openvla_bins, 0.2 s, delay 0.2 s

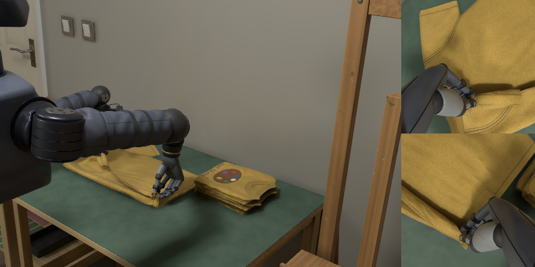R -145 196 1678, -48 84 -25, 43 47 77, 0, tips 15 38 124, 21 51 126, 4 50 125, -12 47 122, -27 49 110. L -370 75 1919, -37 93 -8, -52 -28 -81, 0, tips 15 -40 125, 22 -52 126, 5 -50 126, -12 -47 122, -27 -49 110. Base. Camera 858, 3 -92 -38

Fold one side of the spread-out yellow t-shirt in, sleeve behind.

128 129 128 127 128 131 0 128 128 128 128 128 128 128 128 128 128 128 128 128 128 128 130 130 131 126 128 129 1 128 128 128 128 128 128 128 128 128 128 128 128 128 128 128 128 128 128
